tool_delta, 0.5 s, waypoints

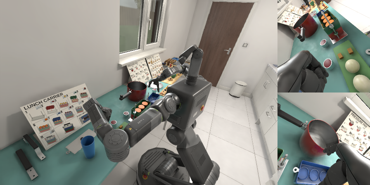R 193 571 1049, 0 100 0, -69 0 72, 96, tips 16 -12 123, 24 105 125, 6 106 125, -10 40 66, -21 39 59. L -164 641 652, 0 100 0, -45 0 -90, 0, tips 21 -44 80, 18 -48 125, 6 -44 75, -10 -40 66, -22 -39 60. Base. Camera 764, 4 51 86, 100 -9 0

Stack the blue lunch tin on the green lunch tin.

R440533607504524466500t500500500i500502500m500500500r500500500l501500500 L500500500t500500500i500500500m500501500r500500500l500500500 B500500500
